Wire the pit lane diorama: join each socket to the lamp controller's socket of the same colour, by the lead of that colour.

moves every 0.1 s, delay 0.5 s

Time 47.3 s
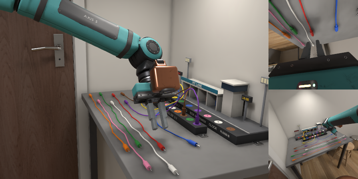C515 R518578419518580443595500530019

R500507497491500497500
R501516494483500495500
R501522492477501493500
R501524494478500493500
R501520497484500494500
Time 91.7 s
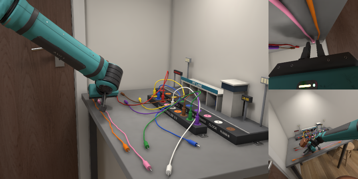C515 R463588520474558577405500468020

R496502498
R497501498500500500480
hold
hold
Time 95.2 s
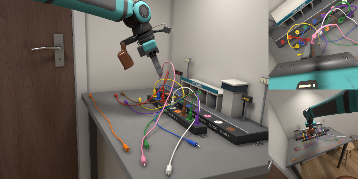C515 R525554496541591501502500400010

R510507500500500492500
R514513499500500488500
R516526499500499486500
R514540500500499487500
R508549500
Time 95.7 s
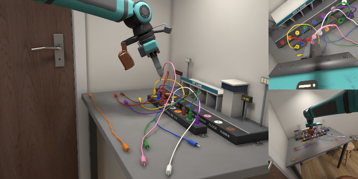C515 R526555496541591501502500400010

R504551500
R500544499
R499534499
R499524499
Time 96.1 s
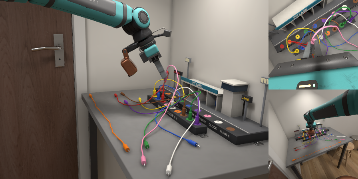C515 R530559496551586501502500400010

R499518499
R499515499
R499514499
R500514499500500501500
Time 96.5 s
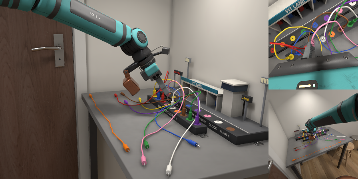C515 R532575497557582501503500400010

R500509499
R499504499
R499499499
R499498499
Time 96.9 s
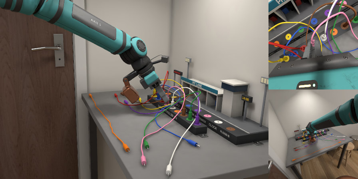C515 R532581496558581502503500400010

hold
hold
hold
hold
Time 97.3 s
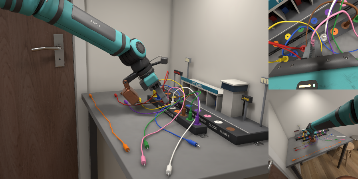C515 R532582497559581502503500400010

R499498499500500500510
R499498499500500500509
hold
hold
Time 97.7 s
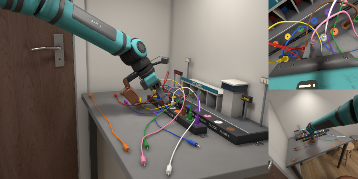C515 R532582497558582502503500400010

hold
hold
R499498500
R496493500
R491487499
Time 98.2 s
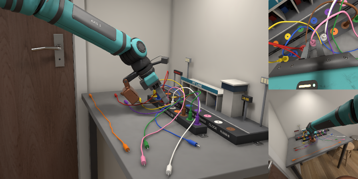C515 R532582496558582501503500400019

R482474499
R474462498500501500500
R465449497500503501500
R459443495501508503500
R458447489501522506500
R461458482502536509500
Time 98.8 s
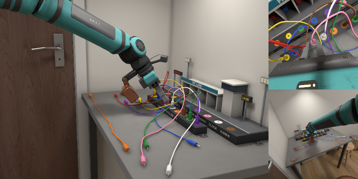C515 R531580497558582501503500400019

R468473477503546512500
R475486474505551513500
R481495472507554513500
R485501472508555512500
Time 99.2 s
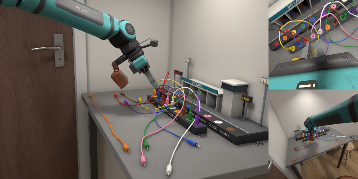C515 R520564496556583499498500400019

R488503472510555511500
R489505471512554509500
R489505471513554507500
R489506471514553504500
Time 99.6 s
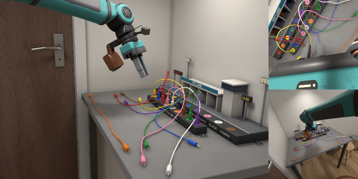C515 R510555489539589479451501413019

R490505471514553502500
R490505471514553500500
R491504470514553498500
R490505470514554496500
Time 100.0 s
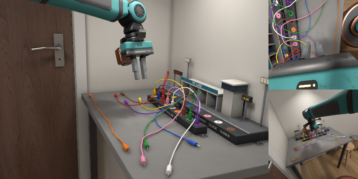C515 R506557480513596474409501458019

R490505470513554493500
R490505470512553491500
R490505469510553489500
R490505469509553488500
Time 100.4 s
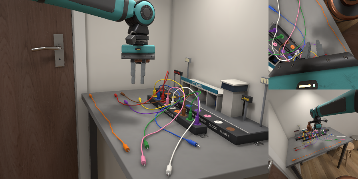C515 R503559470498599487402501517019

R490505468507553486500
R489505468505553486500
R489506468502553485500
R490507468500553485500
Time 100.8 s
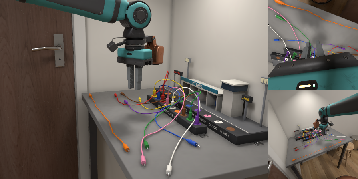C515 R500561461502600502429500571019

R491508468497553485500
R492509468495553485500
R493509468493553486500
R493511468491553486500
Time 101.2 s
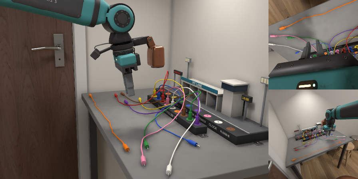C515 R497563450519598504482500598019

R495514465488553487500
R496518462486551489500
R500522458486543491500
R503525458487532494500
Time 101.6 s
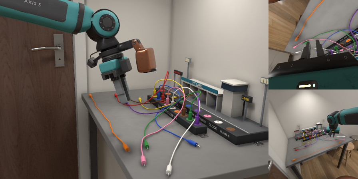C515 R494566440532594485542500591019

R505523464491519496500
R504518474
R503509485
R501504493
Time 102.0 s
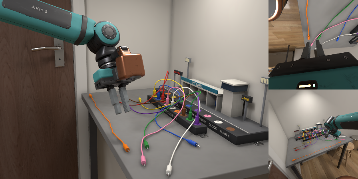C515 R492571428527586457585500552019

hold
hold
hold
R500502499495500499500
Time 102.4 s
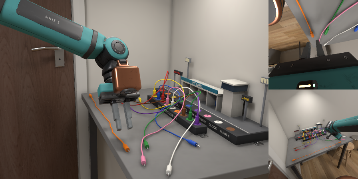C515 R494579417520581444595499532019

R500507497490500497500
R501516495482500495500
R501523493477500493500
R501524494479500493500
R501520497484499494500
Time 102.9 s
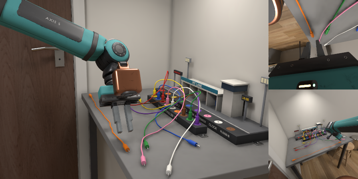C515 R494579416519580443595500532019

R500512499
R499506499496500498481
hold
hold
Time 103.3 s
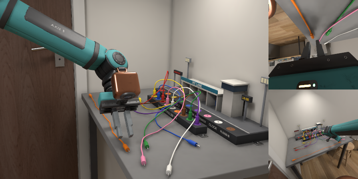C515 R495584415523569431595501532019

hold
hold
hold
R499499500
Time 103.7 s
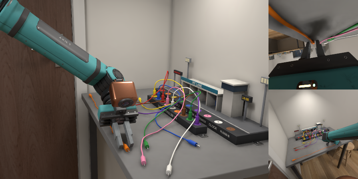C515 R495589414526557423595500532016

R499494502
R498487504
R496474508502500501500
R495462512505501502500
R493450516512507503500
R493442519519513505500
R493439522526520505500
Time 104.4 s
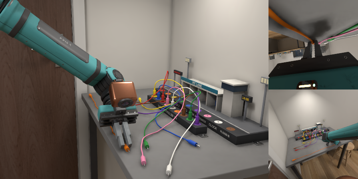C515 R495589414526557422595500532010

R496439525531526505500
R504445531533529503500
R514453537534531500500
R525465543534532497500
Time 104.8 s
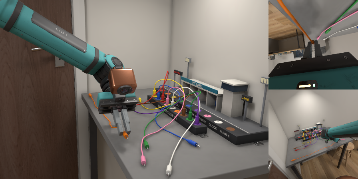C515 R494579418524561425595500530010

R533477546534532494500
R539490547534532491500
R544498547533532488500
R546504547531533485500
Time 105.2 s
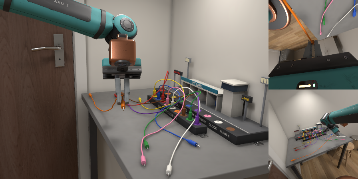C515 R492560426503583445600499505010

R547506548530532482500
R548506548527532480500
R548506548524529480500
R546506545518523483500
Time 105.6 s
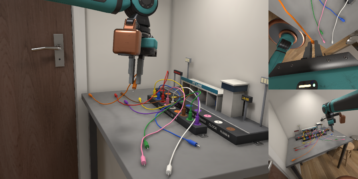C515 R502551440495598480595499469010

R541506540512516487500
R532505530507509492500
R521503521
R511502512
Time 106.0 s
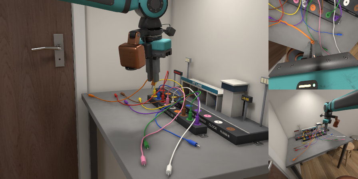C515 R517552456511598513578499437010

hold
hold
hold
hold
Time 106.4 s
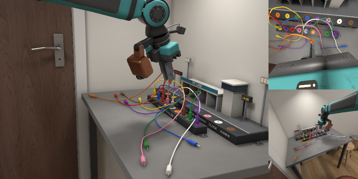C515 R531554469530592524562500422010

hold
R501500501501501499500
R503503502502501497500
R507507505505500493500
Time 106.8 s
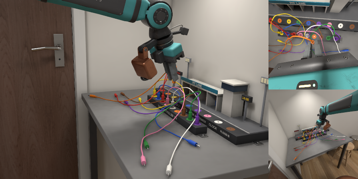C515 R534555472532591525561500421010

R511513508507500490500
R512526509508500489500
R511539508508500490500
R507549505
R503551502503500496500
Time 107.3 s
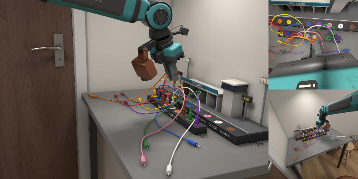C515 R535555473533591525561500421010

R500543500
R499534499
R499524499
R499518499
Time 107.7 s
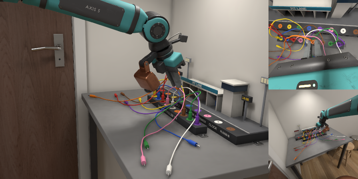C515 R538563476543584533561500421010

R499515499
R499514499
R499513500
R499509500
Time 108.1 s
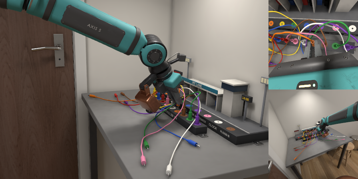C515 R539578476545582535561500421010

R499504500
R499499500
R499498499
hold
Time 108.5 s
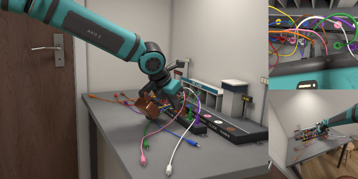C515 R539582476547581536561500421010

hold
hold
R499498499500500500510
hold
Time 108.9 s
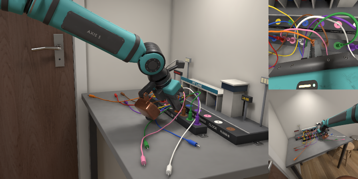C515 R539582476547581536561500421010

hold
R499498500
hold
hold
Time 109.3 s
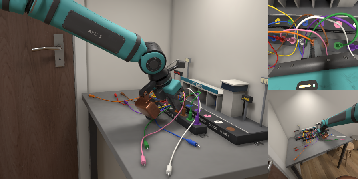C515 R539582476546582535561500421010

R498496499
R495491497
R489481492
R482468487
R475456481499499501500
R469445478499497501500
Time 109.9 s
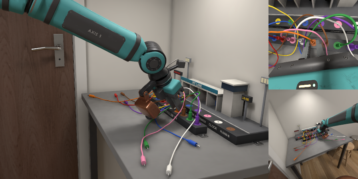C515 R539582476546582535561500421020

R463444482498488502500
R458450492495474504500
R459464504493461506500
R463480515490452507500
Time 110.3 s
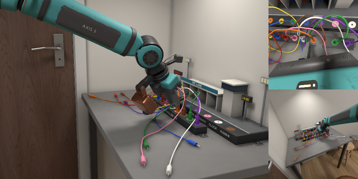C515 R536575474546582535561500421020

R469492522489447506500
R474499524488445505500
R477503525488445503500
R479504525488445501500
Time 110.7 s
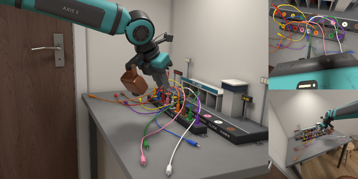C515 R524558469537584539573499432020

R479505525487446499500
R479504525488446497500
R479505525488446495500
R479504526489446494500
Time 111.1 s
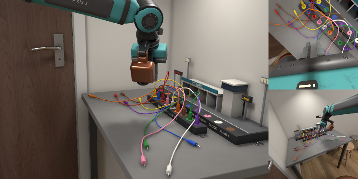C515 R514555475508591540599499483020

R479504526490447492500
R479504526492447490500
R479504526494447489500
R479504526496447488500
